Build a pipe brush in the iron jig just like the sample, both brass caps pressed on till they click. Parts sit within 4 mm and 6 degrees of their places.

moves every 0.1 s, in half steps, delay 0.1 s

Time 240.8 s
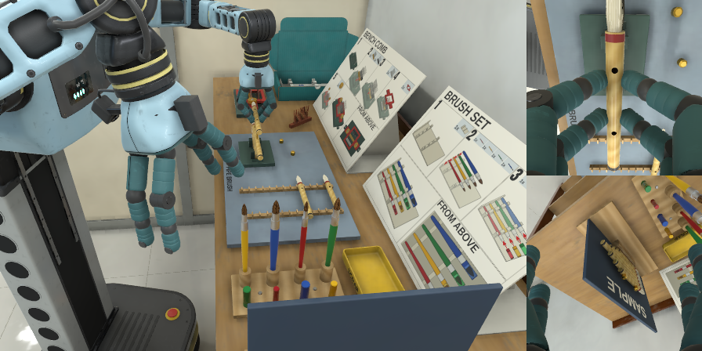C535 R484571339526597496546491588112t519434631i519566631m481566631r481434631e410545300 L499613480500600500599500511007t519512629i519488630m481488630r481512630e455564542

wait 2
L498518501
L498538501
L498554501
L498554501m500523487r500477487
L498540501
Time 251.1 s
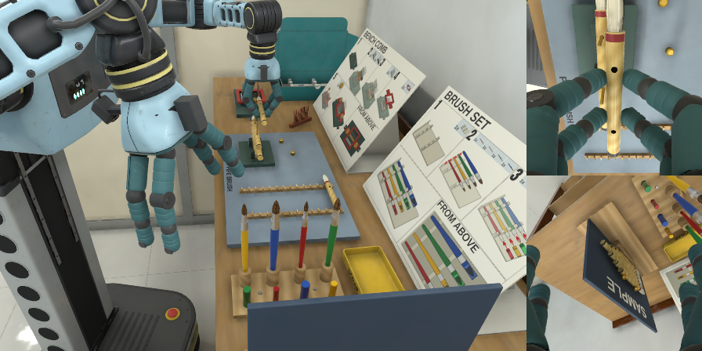C535 R484571338526597496546491588112t519434631i519566631m481566631r481434631e410545300 L503608477501600500599499511010t519513631i519487632m481487631r481513631e459564539

L495500503499500503500
L487502509500500507500i500503498
L480506513500498512500
L478510514500498512500t500498499m500504499r500497498
L483510511
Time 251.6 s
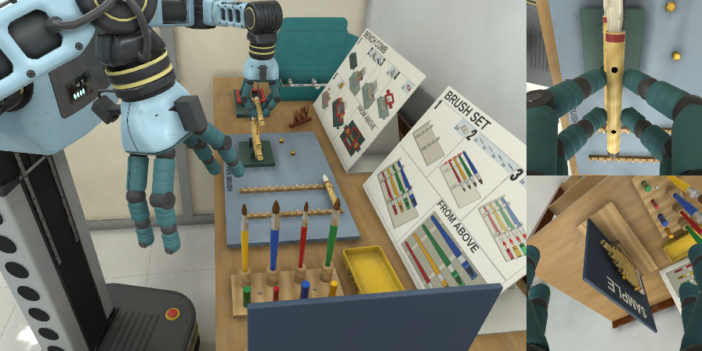C535 R484571338526597496546491588112t519434631i519566631m481566631r481434631e410545300 L501609479497600500599503511010t519513631i519487631m481487631r481513631e458564540

L490512507
L495512503
L497516502m500503499
L498518501
Lr500496500
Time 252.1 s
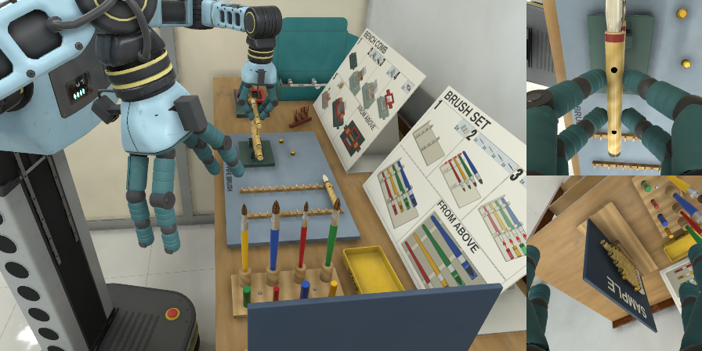C535 R484571338526597496546491588112t519434631i519566631m481566631r481434631e410545300 L499612480494600500599506512010t519513631i519487631m481487631r481513630e457565541

hold
hold
hold
L497512499
L498526501
